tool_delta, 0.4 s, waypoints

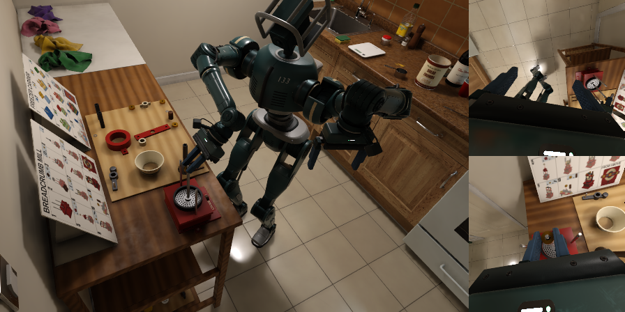R -72 739 680, -62 72 -32, -47 0 89, 25. L 315 556 553, 0 100 0, -100 0 -7, 110. Base. Camera 989, 7 71 71, 99 -10 0

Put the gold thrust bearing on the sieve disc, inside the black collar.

R440499562500500500476 L500500500 B500500500
